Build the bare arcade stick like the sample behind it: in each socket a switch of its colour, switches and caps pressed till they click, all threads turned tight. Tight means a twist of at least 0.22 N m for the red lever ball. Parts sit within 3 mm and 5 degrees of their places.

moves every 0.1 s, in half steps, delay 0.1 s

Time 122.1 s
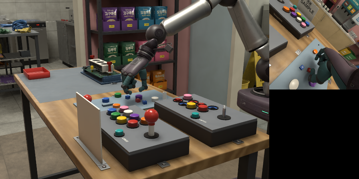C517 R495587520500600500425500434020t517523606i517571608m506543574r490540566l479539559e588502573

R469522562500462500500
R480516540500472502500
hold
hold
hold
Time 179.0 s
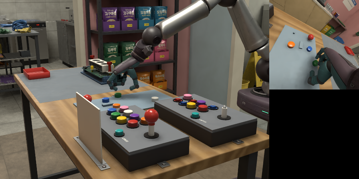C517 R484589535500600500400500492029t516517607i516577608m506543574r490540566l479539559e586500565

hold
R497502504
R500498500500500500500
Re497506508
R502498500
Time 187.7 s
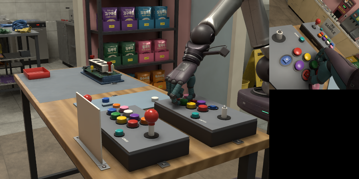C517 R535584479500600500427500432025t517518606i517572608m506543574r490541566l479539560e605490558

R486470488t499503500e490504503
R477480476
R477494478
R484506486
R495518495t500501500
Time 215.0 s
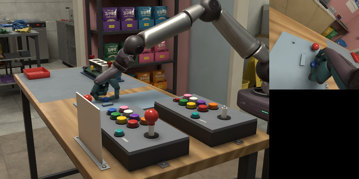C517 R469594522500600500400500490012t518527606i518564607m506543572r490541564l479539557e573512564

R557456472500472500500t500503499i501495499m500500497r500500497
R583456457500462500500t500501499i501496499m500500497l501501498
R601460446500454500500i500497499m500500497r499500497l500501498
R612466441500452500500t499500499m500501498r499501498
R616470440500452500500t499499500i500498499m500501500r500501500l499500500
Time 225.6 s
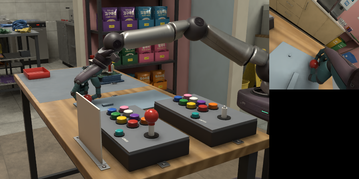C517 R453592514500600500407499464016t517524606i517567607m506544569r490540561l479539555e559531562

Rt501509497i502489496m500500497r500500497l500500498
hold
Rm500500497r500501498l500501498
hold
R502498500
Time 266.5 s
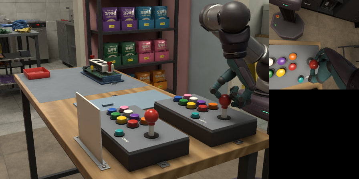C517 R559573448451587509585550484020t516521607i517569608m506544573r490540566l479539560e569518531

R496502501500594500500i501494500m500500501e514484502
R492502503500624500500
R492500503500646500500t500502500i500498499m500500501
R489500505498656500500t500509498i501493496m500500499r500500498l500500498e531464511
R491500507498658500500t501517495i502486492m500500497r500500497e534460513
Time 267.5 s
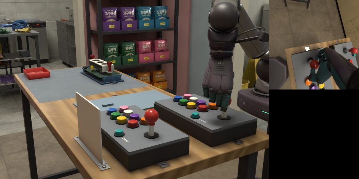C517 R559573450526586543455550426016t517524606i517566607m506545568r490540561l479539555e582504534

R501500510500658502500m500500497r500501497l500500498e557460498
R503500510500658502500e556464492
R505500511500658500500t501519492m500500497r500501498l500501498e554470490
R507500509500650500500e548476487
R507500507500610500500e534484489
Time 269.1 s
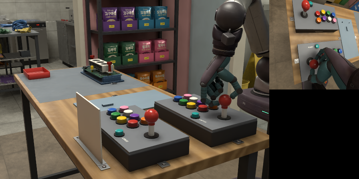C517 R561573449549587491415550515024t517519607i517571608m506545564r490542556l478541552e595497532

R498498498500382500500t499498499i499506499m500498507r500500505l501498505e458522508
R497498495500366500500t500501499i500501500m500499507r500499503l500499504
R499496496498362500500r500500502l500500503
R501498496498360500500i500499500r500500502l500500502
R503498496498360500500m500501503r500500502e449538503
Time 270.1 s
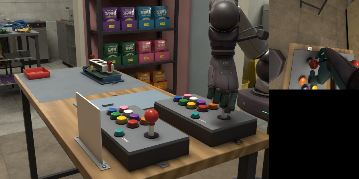C517 R558573449492587549514550415028t516517607i516576607m506544575r490540565l479540559e576510533

R510500503500360500500e465540493
R509500505500358500500e469536493
R507500507500358500500e473534494
R505500507500358500500m500499500e474532496
R503500507500384500500
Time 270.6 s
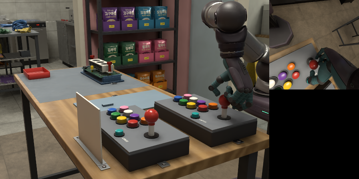C517 R558573448454586519580550466028t516517607i516576607m506544576r490540566l478539560e570517531

R503500507500426500500m500499499
hold
hold
hold
hold
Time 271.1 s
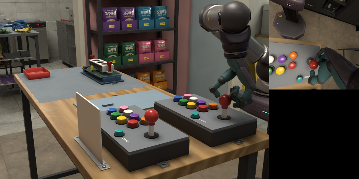C517 R559573448450587503586550494027t516517607i516576607m506543575r490540566l478539560e569519532

R499500504500504500500t501505500i501495500
R497502504500508500500
R497502504500514500500i501495500
R497502504500522500500t500502500i500495500
R497502504500538500500t500497500i500495500
R495502503500560500500i500495500
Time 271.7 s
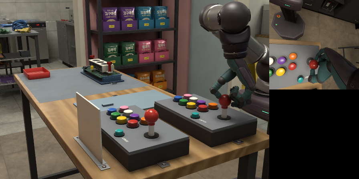C517 R559573448450587508586550487020t516521607i517569608m506543574r490540566l478539560e569518531

R494502501500590500500i500495500e512486502
R492500503500616500500i501495500
R490500503498632500500t500505499i501497498m500500501l500500499
R489500505498640500500t501513497i502490495m500500498r500500498l501501498e527468510
R489500506498642500500t502520494i503483490m500500497r500500497l501500497e529466512
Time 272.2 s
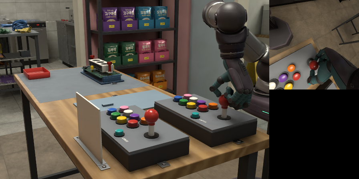C517 R559573449467586537558550436019t516521607i518565608m506544573r490540566l478539559e573514532

R491500509500644500500t502520493i504481489m500500497r500500497l501501497e533464513
R493500509500644502500t502522492i504479488m500500497r500500497e539458512
R495498509500644502500m500500497r500500497l501500498e543456510
R496500512498644502500m500500497r500500497l500500498e547456509
R496500512498644502500m500500497r500500497l500500498e550458505
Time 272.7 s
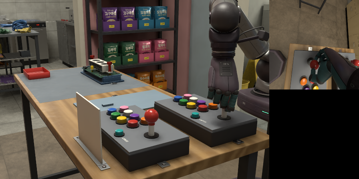C517 R559573449513586549478551417016t513525606i519565608m506546569r490540561l479540555e581506533

R498500512500644502500e552460502
R498500512500644502500t508519492m500500497r500501497l500501498e551464497
R500500512500646502500
R502500512500646500500
R502500512502646500500t512518492m500499498r499501499l500501499
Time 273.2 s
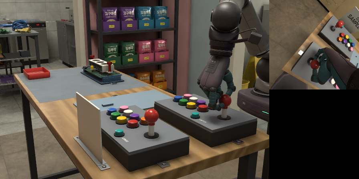C517 R560573449548587515418550472015t509526606i521566608m506546565r490541557l479541552e591499533

R504500513502638500500
R504500513502602500500
R505500507502560500500t515518492r500502499
hold
hold
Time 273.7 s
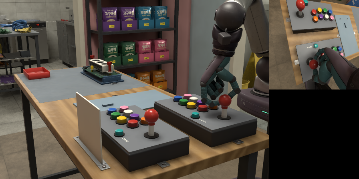C517 R560573450547586481420551533013t508527606i520565608m506545563r490543556l478542552e597496531

Rt516518491l500500499
hold
Rt509509497i500487494
Rt499500500i500499500l500500501
Rt499498500i500502500
R505500497500504502500t499495501i500504500
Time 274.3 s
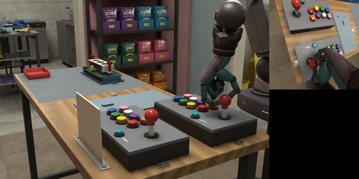C517 R560573449546586480421550534014t507527606i520566608m506545563r490543556l478542551e597496531

Rt502490501i499511500m500499503r500499502l501500501
Rt505487502i497514499m500499506r500499504l501497503
Rt506493500i496510499m500500506r500498506l501499503
Rt505498500i497503499m500500506r500499503l501498504
Rt504501499i498498500m500500506r500498504l501498503
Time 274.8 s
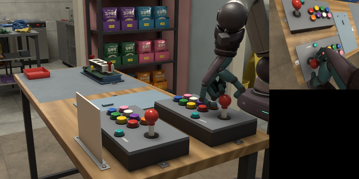C517 R561573449546587480421550535033t512514608i517581608m506544569r490542561l478540554e597496531

R497494504m500499505r500498504l501499503
R493486505m500500504
R484470510t501500500m500500504r500500502e493502507
R478444511m500501502r500501501l500500501
R478418513m500501500l500500501
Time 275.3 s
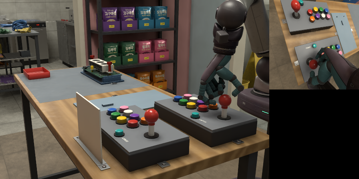C517 R559571449545587479421550536031t515515607i516578608m506543575r490540565l479539558e597496532

R482400512m500500499r500500501l500500501
R491392509
R497410506
R501442504
R502474502
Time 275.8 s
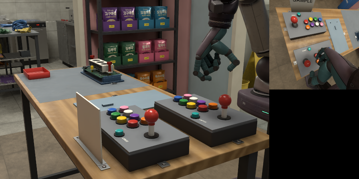C517 R556552451545587479421550536031t516515607i516578608m506544575r490540566l479539559e599495532

hold
hold
hold
hold
hold
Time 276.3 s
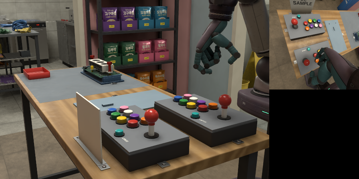C517 R556550451545587479421550536031t516515607i516578608m506544575r490540566l479539559e599495532

hold
hold
hold
hold
hold
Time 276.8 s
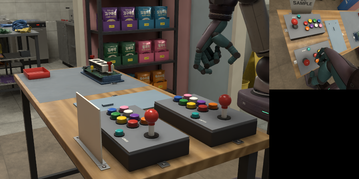C517 R556550451545587479421550536031t516515607i516578608m506544575r490540566l479539559e599495532

done
